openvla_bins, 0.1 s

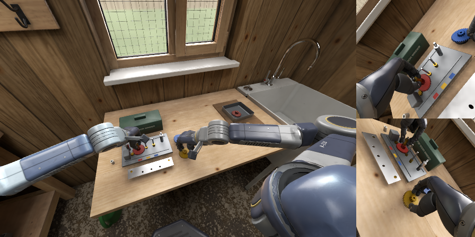R 34 154 593, 0 73 69, -76 -44 47, 29, tips 15 25 124, 24 69 126, 6 69 125, -10 40 66, -22 39 60. L -193 123 578, -1 71 70, -3 70 -71, 5, tips 15 -35 124, 24 -56 125, 6 -54 125, -10 -42 57, -22 -41 51. Base. Head -18 43. Camera 545, 0 -72 -69

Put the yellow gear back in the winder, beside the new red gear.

128 129 128 128 128 128 20 128 130 128 128 129 128 128 127 128 128 128 128 128 128 128 128 128 128 128 128 128 0 128 128 128 128 128 128 128 128 128 128 128 128 128 128 128 128 128 128 128 128
